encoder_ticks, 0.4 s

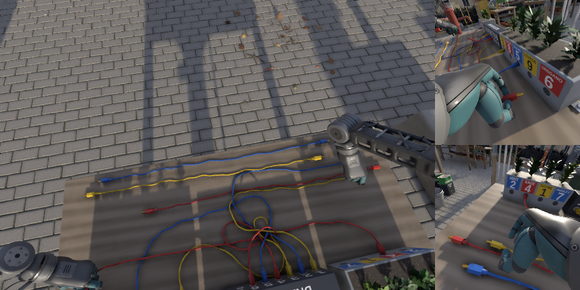R joints 53 66 -90 84 75 -97 -147, 334 -540 46, -1 -39 -92, -100 3 -1, 15, tips 17 26 106, 17 68 108, 6 43 74, -10 40 66. L joints 37 90 -91 111 118 -58 -94, 155 383 58, -39 4 -92, 13 99 -1, 3, tips 18 -34 106, 20 -58 108, 7 -45 62, -10 -43 55. Torso joints 453. Base. Camera 217 -11 793, 39 -8 -92, -19 -98 0
2650,2798,1020,3001,2896,945,371,15,17,26,106,17,68,108,6,43,74,-10,40,66,2471,3078,1014,3314,3393,1391,977,3,18,-34,106,20,-58,108,7,-45,62,-10,-43,55,453,0,0,2048

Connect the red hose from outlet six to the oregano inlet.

2650,2800,1020,3005,2896,944,373,15,16,26,107,17,67,107,6,44,74,-10,40,66,2436,3091,983,3287,3460,1466,926,0,20,-41,102,21,-48,103,7,-45,62,-10,-42,56,453,0,0,2048
